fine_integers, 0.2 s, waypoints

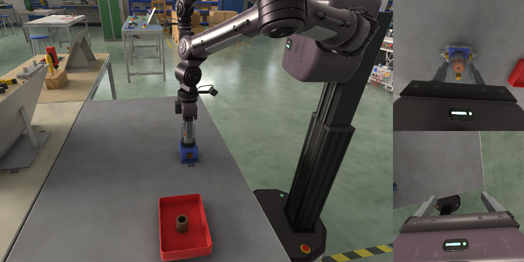R 553 -268 1124, 0 0 -100, 0 -100 0, 110. L 532 190 968, 0 0 -100, -14 99 0, 50. Camera 523 923 1400, -3 -86 -51, -100 2 2
55302,-26808,112437,-31410,0,30,11000,53190,18965,96758,-2174,31310,-43,5007

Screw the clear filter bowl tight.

55282,-26823,112468,-31420,-1,29,11000,53124,18930,96783,5481,30917,12,4120
